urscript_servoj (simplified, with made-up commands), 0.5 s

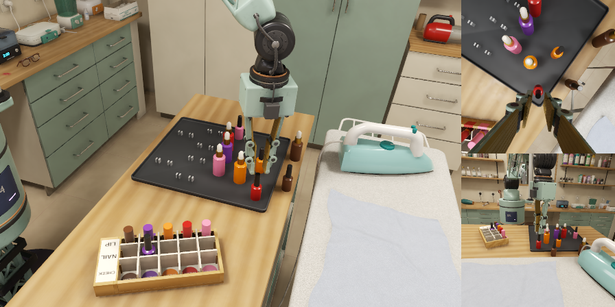R joints -16 43 97 0 41 -100, 809 226 127, 0 0 -100, 90 44 0, 27. Torso joints 148. Camera 956 -569 729, -22 78 -58, 95 30 4
servoj([-0.2830, 0.7444, 1.6912, -0.0037, 0.7108, -1.7435])
rq_move(216)
set_torso([0.148])

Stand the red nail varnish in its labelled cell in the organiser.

servoj([-0.2837, 0.7898, 1.7086, -0.0041, 0.6456, -1.7421])
